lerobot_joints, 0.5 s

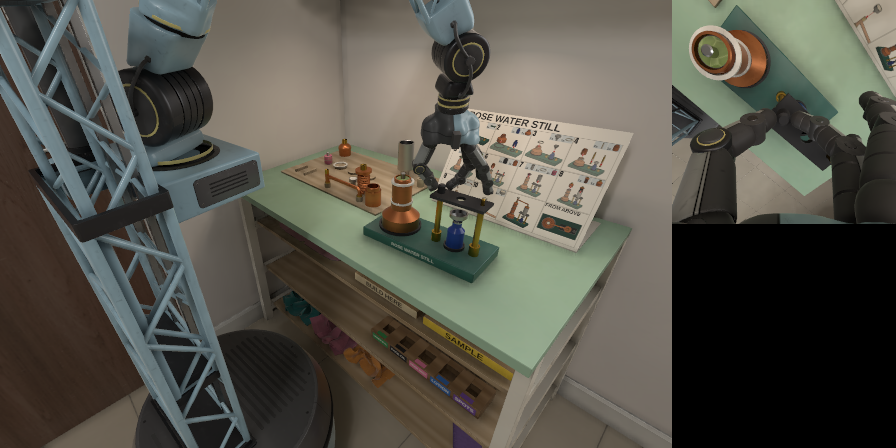R joints 65 30 23 120 -3 29 8, 489 -369 942, 15 9 -98, 65 -76 3, 17, tips 0 -21 176, 30 95 176, 0 19 177, -30 95 177. Torso joints 520. Base. Camera -203 -708 1285, 60 61 -52, 69 -73 -5
{"j1.pos": 64.9, "j2.pos": 29.6, "j3.pos": 23.4, "j4.pos": 120.3, "j5.pos": -3.1, "j6.pos": 29.4, "j7.pos": 7.6, "grip.pos": 11, "thumb_x.pos": 0.0, "thumb_y.pos": -21.3, "thumb_z.pos": 175.5, "index_x.pos": 30.3, "index_y.pos": 95.1, "index_z.pos": 176.1, "middle_x.pos": 0.0, "middle_y.pos": 18.6, "middle_z.pos": 177.4, "ring_x.pos": -30.3, "ring_y.pos": 94.6, "ring_z.pos": 176.6, "t1.pos": 519.9, "forward.pos": 0.0, "left.pos": 0.0, "turn_left.pos": 0.0}

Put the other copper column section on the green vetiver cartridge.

{"j1.pos": 65.8, "j2.pos": 26.6, "j3.pos": 24.4, "j4.pos": 119.7, "j5.pos": -1.6, "j6.pos": 32.9, "j7.pos": 6.8, "grip.pos": 21, "thumb_x.pos": 0.0, "thumb_y.pos": -28.8, "thumb_z.pos": 175.5, "index_x.pos": 30.3, "index_y.pos": 118.4, "index_z.pos": 162.0, "middle_x.pos": 0.0, "middle_y.pos": 26.7, "middle_z.pos": 177.4, "ring_x.pos": -30.3, "ring_y.pos": 119.1, "ring_z.pos": 161.2, "t1.pos": 519.8, "forward.pos": 0.0, "left.pos": 0.0, "turn_left.pos": 0.0}
